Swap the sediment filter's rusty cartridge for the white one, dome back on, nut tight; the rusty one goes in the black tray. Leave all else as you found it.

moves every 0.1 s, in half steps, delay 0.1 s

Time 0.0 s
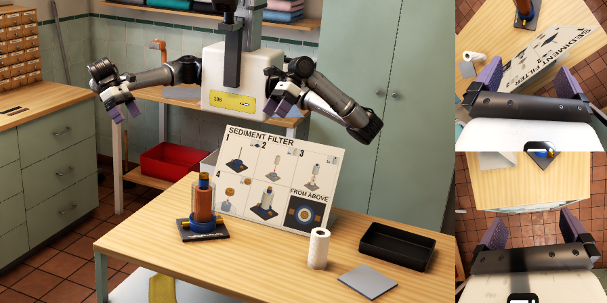C523 R424657684554579470461491408094e390656771 L543647679452579462470526592094e627662704

hold
R500496500 L500496500
R500484500e500484500 L500484500e500484500
R500468500e500468500 L500468500e500468500
R500454500e500456500 L500454500e498458499
R500448500e501452498 L500448500e494454495
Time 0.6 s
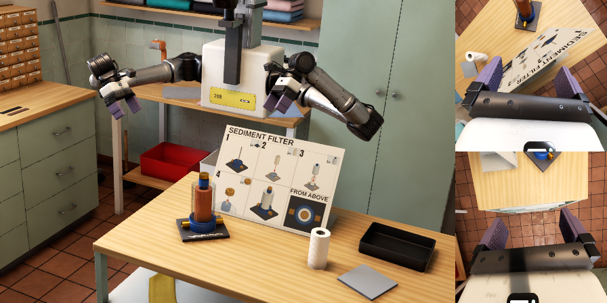C523 R424652684554579470461491408094e390652771 L543642679452579461470526592094e627659703

R500452500e501454498 L500452500e497456497
R500460500e500460500 L500460500e500460500
R500462500e500460500 L500460500e501458502
R500458500e500456500 L500456500e500456500
R499456498e500456500 L500458500e500456500
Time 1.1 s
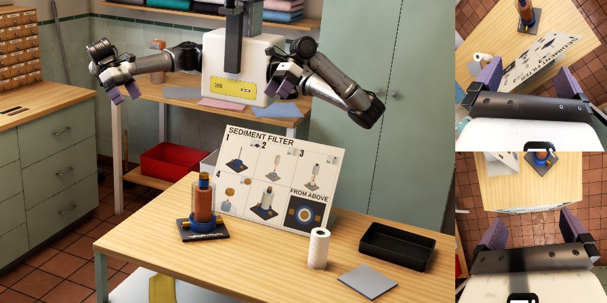C523 R424640684554579470461492408094e390640770 L543629679452579462470526592094e627647703

R500462500e500462500 L500462500e500462500
R500468500e500466500 L500468500e503464503
R500478500e499472502 L500478500e506470506
hold
hold
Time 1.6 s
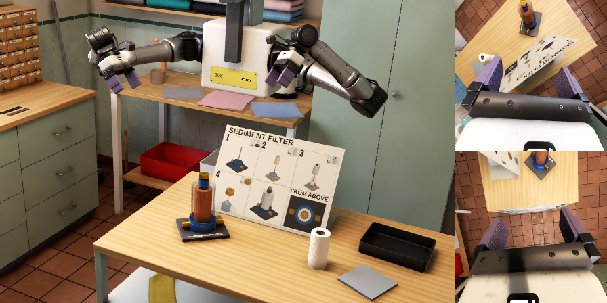C523 R424631683554579470461491408094e390630771 L543621679452579462470526592094e627637703

hold
hold
hold
B500502500
B500510501
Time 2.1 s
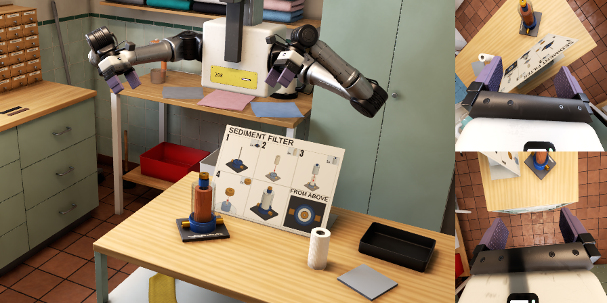C523 R424631684554579470461491408094e390630771 L543621679452579462470526592094e627637704

B500522503
B500535505
B500547506
B501556507
B501561507
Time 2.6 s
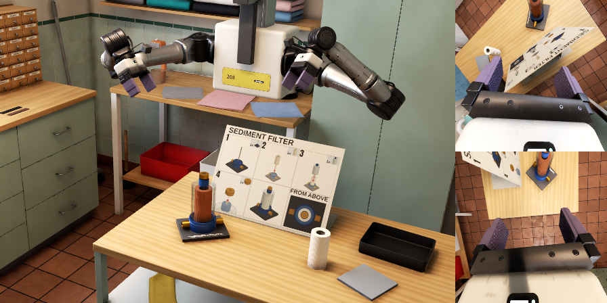C523 R441631675554579471462492408094e403630763 L560621672452579461468526591094e641637699

B501563508
B501563508
B502559507
B502553506
B502544506
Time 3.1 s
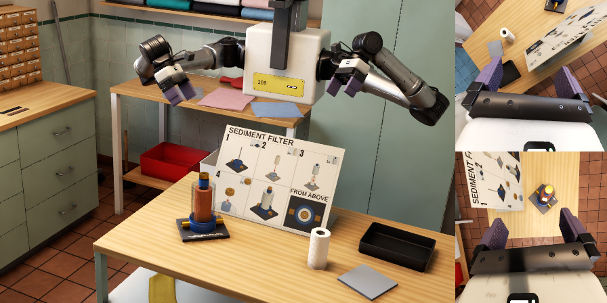C523 R474631658555579472465492407094e434630745 L594621658454579459466526590094e674637688

B502533505
B501520503
hold
hold
hold
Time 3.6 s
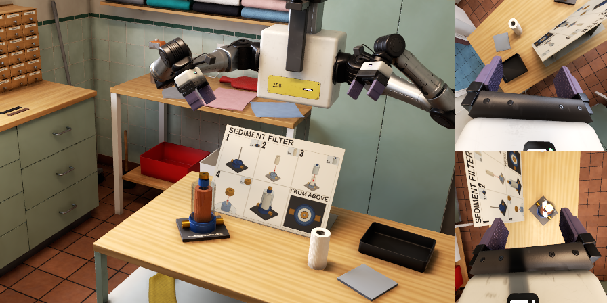C523 R487631651555579473466492406094e449630736 L606621653454579459465526590094e690637682

hold
hold
hold
hold
E500503
E499520
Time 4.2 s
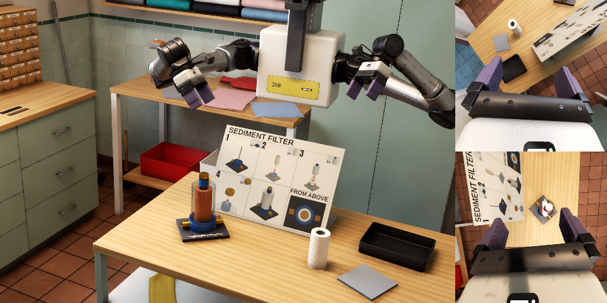C523 R487631651555579473466491406094e448630736 L606621653454579459465526590094e689637683

E497545
E495565
E495565
E496545
hold
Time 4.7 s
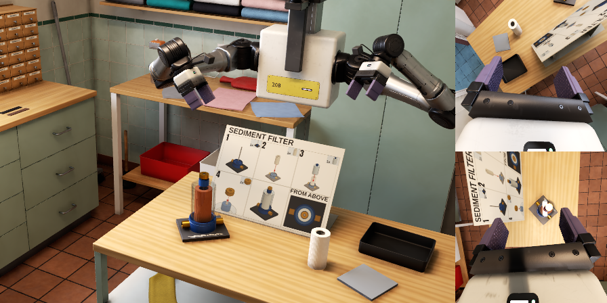C523 R487631651555579473466491406094e448630736 L606621653454579459465526590094e689637682

hold
hold
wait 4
L498502499
L488504495503500503500
L479506491507500504500e487500489
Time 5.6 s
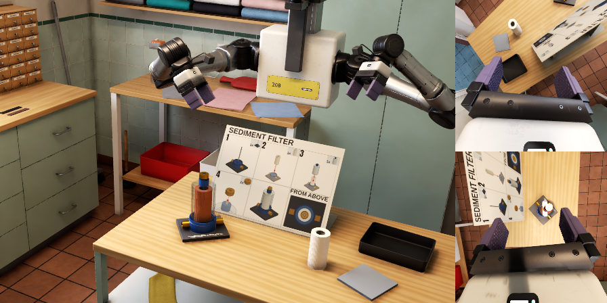C523 R487631651555579473466491406094e448630736 L606621653454579459465526590094e689637682

L469508486512500505500e479496483
L457510480515500508500e476496480
L447516479517500510500e471496477
L438520477519498509500e464494473
L429522474519496509500e459492470
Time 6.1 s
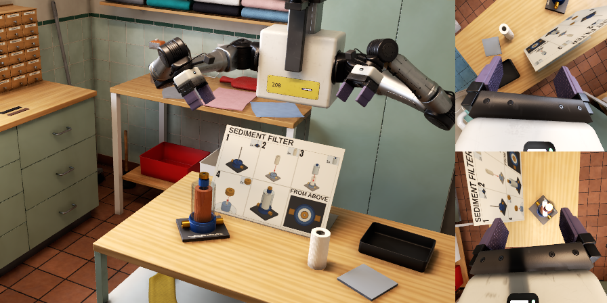C523 R487631651555579473466492406094e448630736 L596624649449580468464514592094e683636678

L420526472521496509500e452488467
L414530473522494506500e447484467
L410534473522492504500e441478466
L410538473521490501500e437474467
L409542471518488499500e436468470
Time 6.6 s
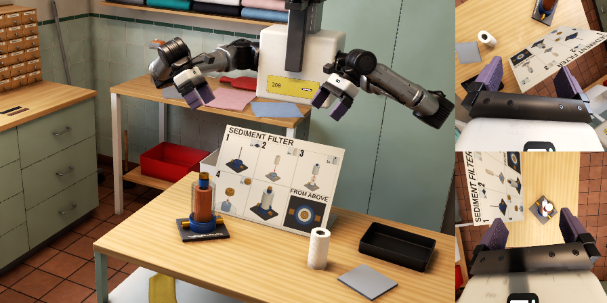C523 R487631651555579473466492406094e448630736 L574632641445582482459493591094e669633668

L413544470516486498500e437460473
L419544468513482494500e436456476
Re500502500 L427544466509480494500e435452480
L438542461504480493500e438452486
L449536456502478491500e439450489
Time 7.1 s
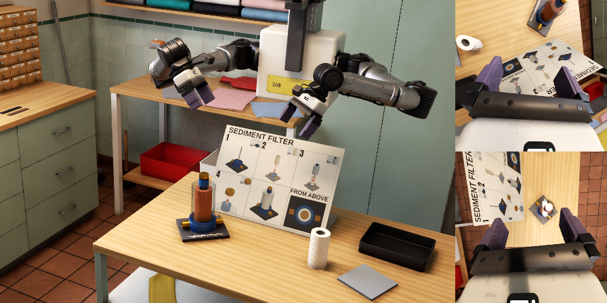C523 R487631651555579473466491406094e448630736 L550645632451586486444482581094e648619661

L460532451497478490500e440448493
L469524448494478491500e446444498
L480518447490478492500e451450501
L488508447488480493500e460454505
L495502450488482495500e464458506
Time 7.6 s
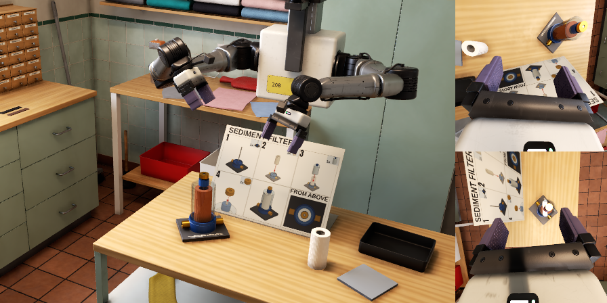C523 R487631651555579473466491406094e448630736 L542651620462589475430489570094e636609660

L500496454489484497500e471462506
L502494460489486497500e477470506
L502494468491488496500e479476506
L502494477493492498500e485484504
L501494487496496499500e492492502
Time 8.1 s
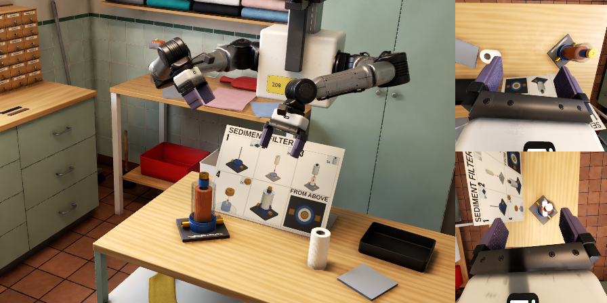C523 R487631651555579473466491406094e448630736 L542651608470587462420498560094e629600661

Le498496501
hold
hold
hold
R501508496516520498500
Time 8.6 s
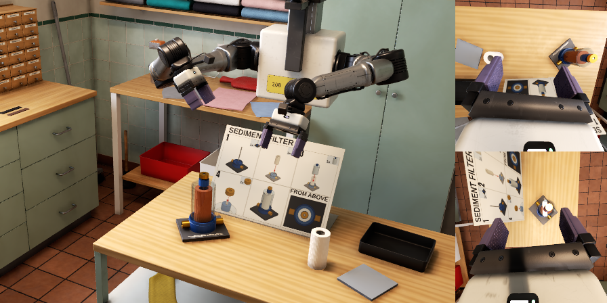C523 R487631651555579473466491406094e448630736 L542650607471587460419500559094e628598662

R501516489531542494500
R502522485543560490500
R502526485549570491500
R500526484550574493500
R500526484548576493500
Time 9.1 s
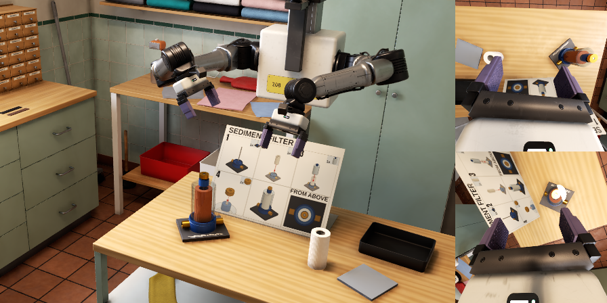C523 R487637648548584476428523435094e450628734 L542650607471587460419500559094e628598662

R502526483546578494500
R502528483544578494500
R502526483540580495500
R502526483538582496500
R502526483539582498500
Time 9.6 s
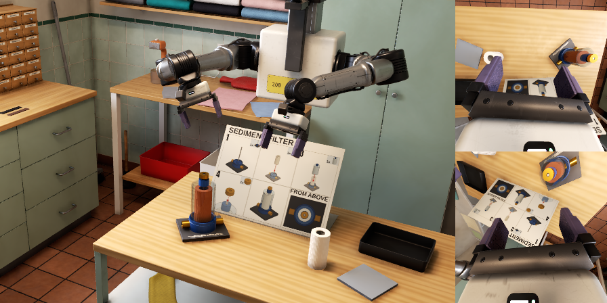C523 R487644643537591481409540513094e455626729 L542650607471587460419500559094e628598662

R502526483537582498500
R502526483533584499500 L499500498
R502526483531584500500
R502526483530586502500
R502526483528586503500 L502500499
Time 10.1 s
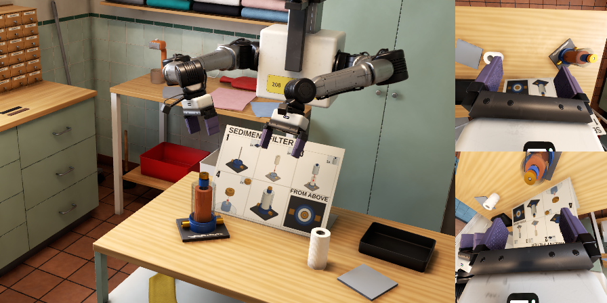C523 R488651639526596487449525582094e461624724 L542650607471587460419500559094e627598662

R502526483526586503500
R500526484524588504500
R502524483521588507500
R502526483519588507500
R502526483517588508500
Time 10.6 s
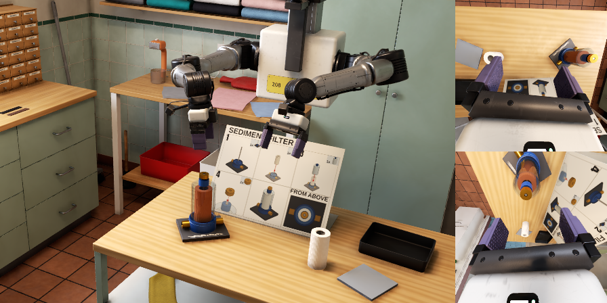C523 R488658634512599494534502594094e471623717 L542650607471587460419500559094e628598662

R502526483515588508500
R502524483513588509500
R502528485511584511500
R501540489506562509500
R500550494502536506500
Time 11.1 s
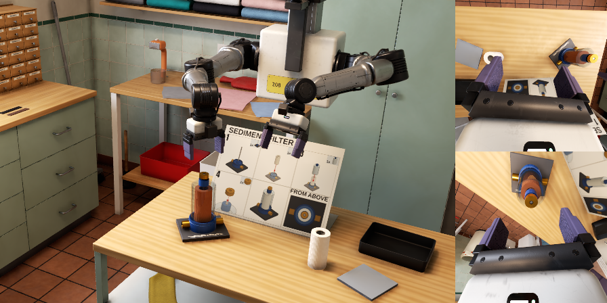C523 R489667630501600500589499546094e482625711 L542650606471587460419500559094e628598662

R498536499
R502512499500504500500
R500500500500500500500 L499500498
R500500500
hold
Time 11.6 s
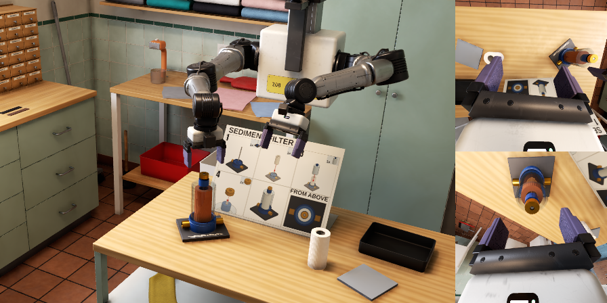C523 R488671629500600500592500539094e483627711 L542650606471587460419500559094e628599662

hold
R500508500500500500460
R501520502500500500460
R501532504500500500460
R501538504
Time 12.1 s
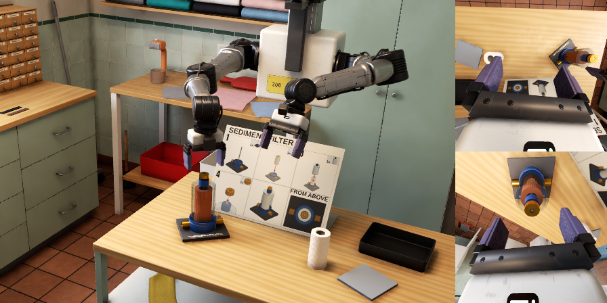C523 R489674630500600500592500539091e483628711 L542650606471587460419500559094e627599662

R501540504500500500460
R501538504500500500468
R501528502
R500518500
R500508500
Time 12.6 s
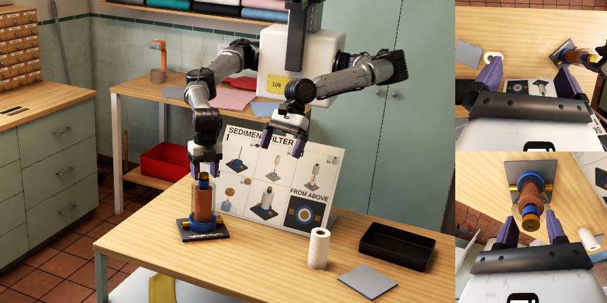C523 R489683630500600500592500540047e482633712 L542650606471587460419500559094e627599662

hold
hold
R500500500
R500500500500500500471
hold
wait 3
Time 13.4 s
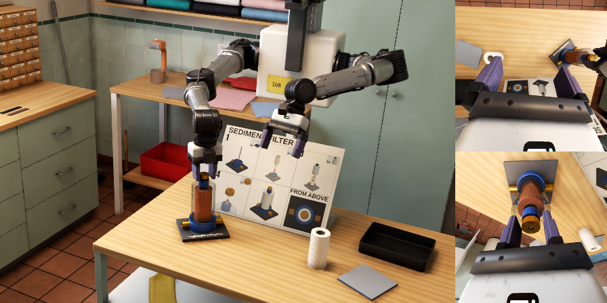C523 R489684630500600500592500540036e482634712 L542650606471587460419500559094e627599662

hold
hold
hold
R500500500500450500500
R500500500500400500500
R500500500500380500500
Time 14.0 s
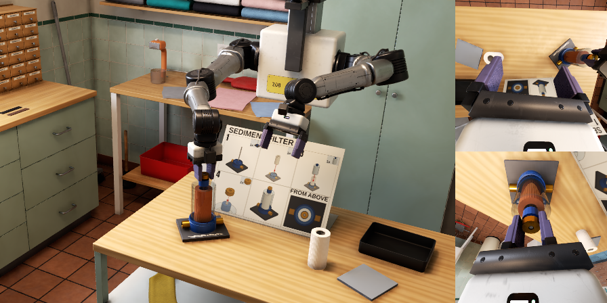C523 R489684630500600500579500561028e482634712 L542650606471587460419500559094e627599662

R500500500500380500500
R500500500500380500500
R500500500500380500500
R500500500500378500500
R500500500500378500500
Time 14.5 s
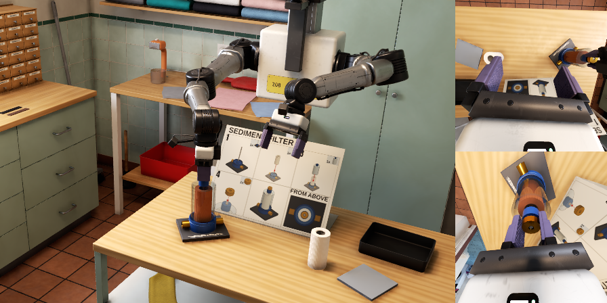C523 R489684630500600500491500600028e482633712 L542650606471587460419500559094e627599662

R500500500500380500500
R500500500500380500500
R500500500500380500500
R500500500500378500500
R500500500500380500500
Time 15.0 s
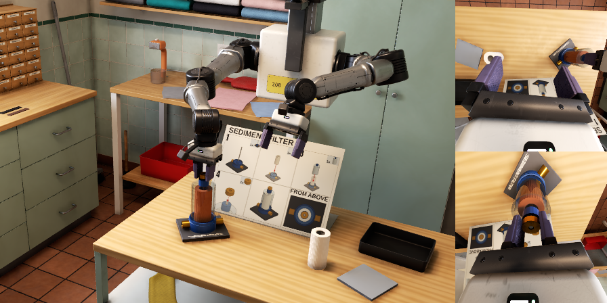C523 R489684630500600500406500535028e482633712 L542650606471587460419500559094e627599662

R500500500500380500500
R500500500500380500500
R500500500500378500500
R500500500500378500500
R500500500500378500500
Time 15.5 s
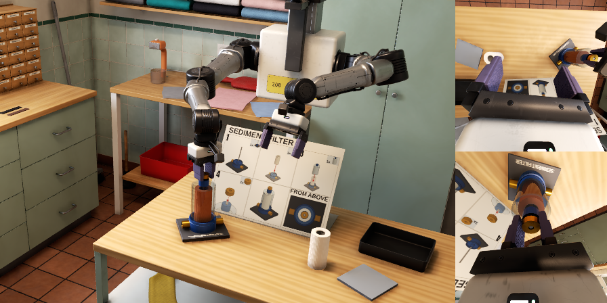C523 R489684630500600500436500423028e482632712 L542650606471587460419500559094e627599662

R500500500500380500500
R500500500500380500500
R500500500500380500500
R500500500500378500500
R500500500500378500500
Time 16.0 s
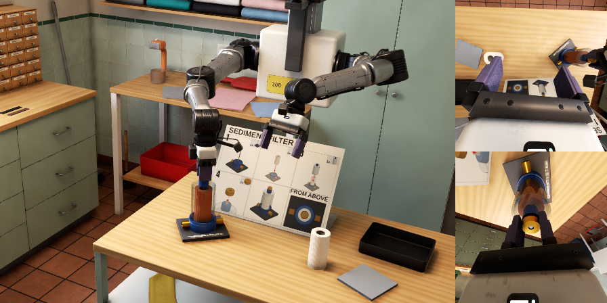C523 R489684630500600500541500409028e482632712 L542650606471587460419500559094e627599662

R500500500500380500500
R500500500500380500500
R500500500500388500500
R500500500500428500500
hold
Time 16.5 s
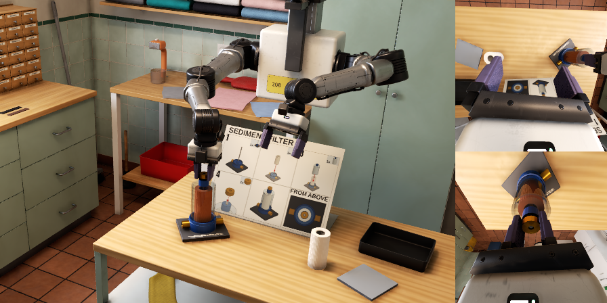C523 R489684630500600500599500484028e482631712 L542650606471587460419500559094e627599662

R500500500500496500500
hold
R500500500500500500510
hold
hold
hold
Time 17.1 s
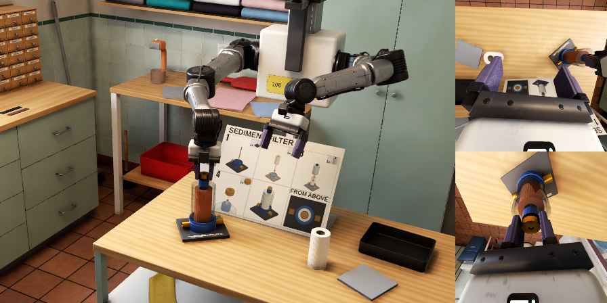C523 R489684630500600500600500495034e482631712 L542650606471587460419500559094e627599662

R500500500500508500500
R500500500500548500500
R500500500500590500500
R500500500500610500500
R500500500500614500500
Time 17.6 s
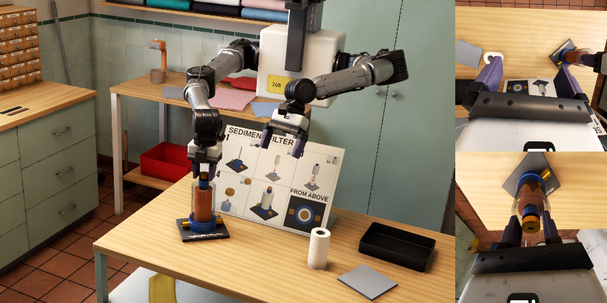C523 R489684630500600500593500462038e482631712 L542650606471587460419500559094e627599662

R500500500500616500500
R500500500500616500500
R500500500500616500500
R500500500500616500500
R500500500500616500500
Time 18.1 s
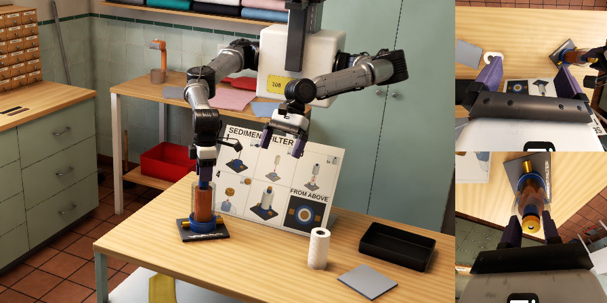C523 R489684630500600500511500401038e482632712 L542650606471587460419500559094e627599662

R500500500500614500500
R500500500500614500500
R500500500500616500500
R500500500500616500500
R501500502500614500500
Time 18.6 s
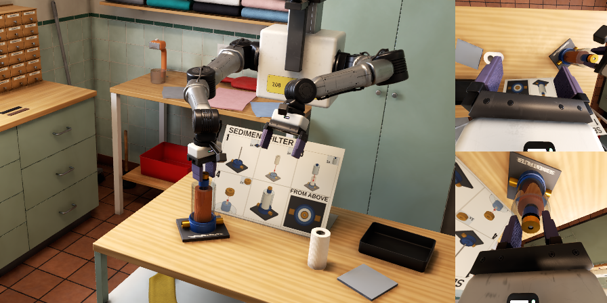C523 R489683630500600500418500443038e482632712 L542650606471587460419500559094e627599662

R501500502500614500500
R500500500500616500500
R499500498500616500500e502508499
R500500500501614502500
R500500500501614502500
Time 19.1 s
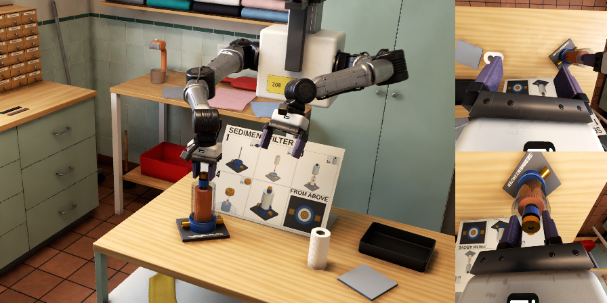C523 R489684630500600500416500554038e482633712 L542651606471587460419500559094e627599662

R500498500500616500500
R500500500500616500500
R500502500500608500478
R500500500500568500500
R500500500500524500500
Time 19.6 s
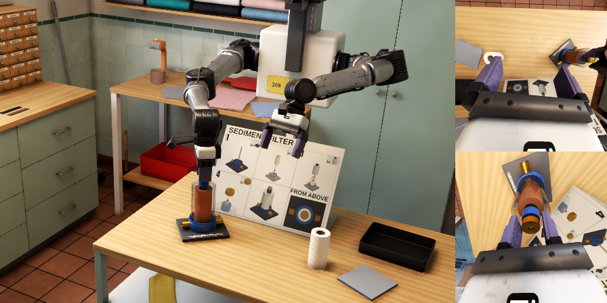C523 R489684631500600500494500600038e482633712 L542650606471587460419500559094e627599662

hold
R500500500
hold
R500500500500492500500
R500500500500452500500
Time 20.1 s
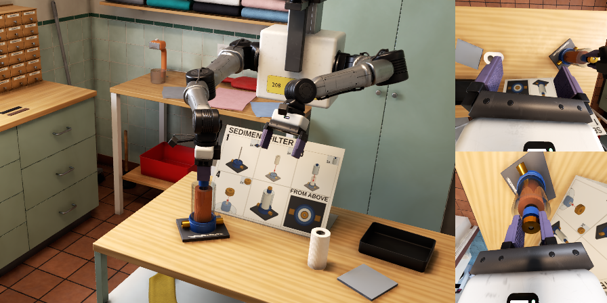C523 R489684630500600500505500600028e482633712 L542650606471587460419500559094e627599662

R500500500500410500500
R500500500500390500500
R500500500500386500500
R500500500500384500500
R500500500500384500500
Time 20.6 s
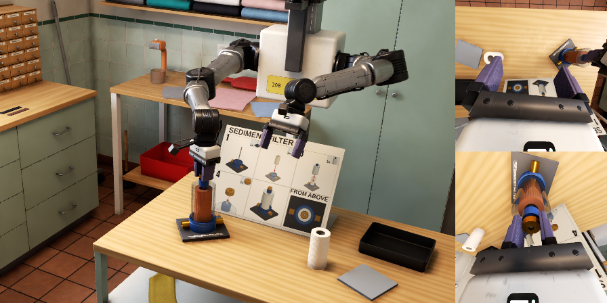C523 R489684630500600500426500568028e482633712 L542650606471587460419500559094e627599662

R500500500500384500500
R500500500500384500500
R500500500500386500500
R500500500500386500500
R500500500500384500500
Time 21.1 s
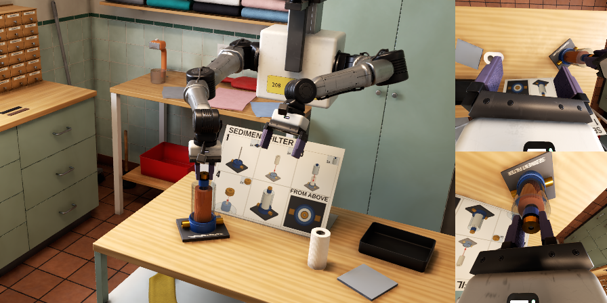C523 R489684630500600500402500478028e482632712 L542650606471587460419500559094e627599662

R500500500500384500500
R500500500500384500500
R500500500500384500500
R500500500500386500500
R500500500500386500500
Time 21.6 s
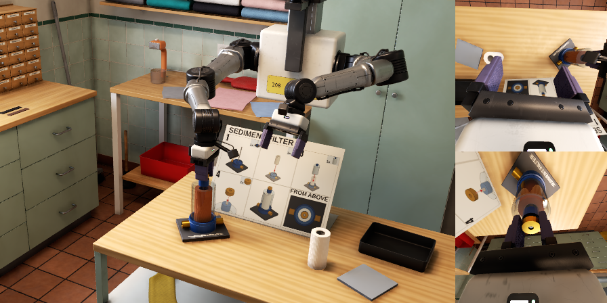C523 R489683630500600500473500404028e482632712 L542650606471587460419500559094e627599662

R500500500500384500500
R500500500500384500500
R500500500500386500500
R500500500500384500500
R500500500500384500500
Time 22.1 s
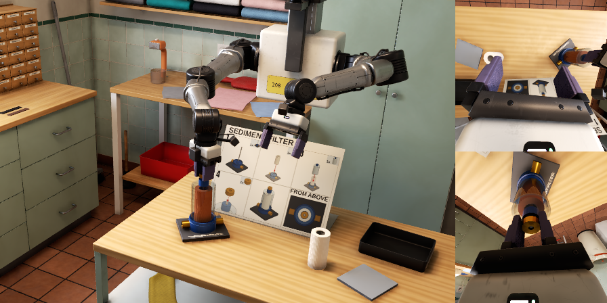C523 R489683631500600500571500430028e482632712 L542650606471587460419500559094e627599662

R500500500500392500500
R500500500500432500500
hold
R500500500500496500500
hold
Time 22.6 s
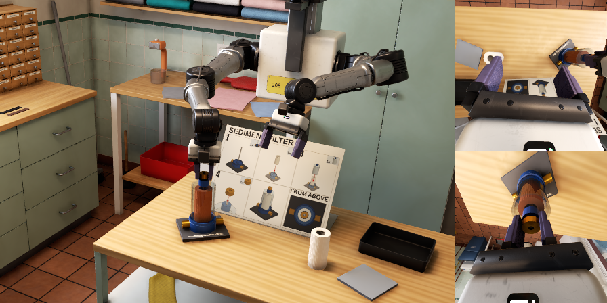C523 R489683631500600500600500495028e481631712 L542650606471587460419500559094e627599662

hold
R500500500500500500510
hold
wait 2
R500500500500508500500
R500500500500548500500
